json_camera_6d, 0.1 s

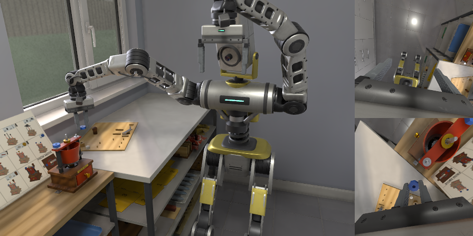R -410 34 1219, 3 94 33, -82 21 -53, 25. L 129 -140 807, 3 94 33, -93 -10 35, 110. Base. Camera 624, -3 -94 -33
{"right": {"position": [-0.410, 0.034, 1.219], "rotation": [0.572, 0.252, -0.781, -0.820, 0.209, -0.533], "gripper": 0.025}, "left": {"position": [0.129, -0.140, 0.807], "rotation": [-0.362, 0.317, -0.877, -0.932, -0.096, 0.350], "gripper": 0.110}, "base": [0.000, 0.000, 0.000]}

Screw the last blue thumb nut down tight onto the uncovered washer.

{"right": {"position": [-0.413, 0.033, 1.192], "rotation": [0.680, 0.220, -0.699, -0.732, 0.242, -0.636], "gripper": 0.017}, "left": {"position": [0.129, -0.140, 0.807], "rotation": [-0.362, 0.317, -0.877, -0.932, -0.096, 0.350], "gripper": 0.110}, "base": [0.000, 0.000, 0.000]}
